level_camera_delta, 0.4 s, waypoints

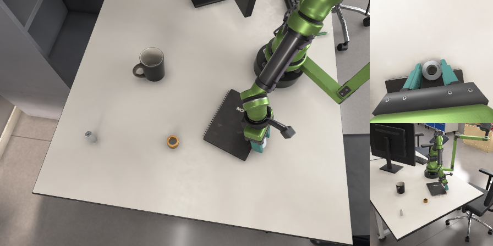R 238 748 249, 32 93 -19, -49 -1 -87, 47. Camera 777, 0 92 38, 100 0 0

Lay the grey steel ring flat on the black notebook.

R485468519493516489490
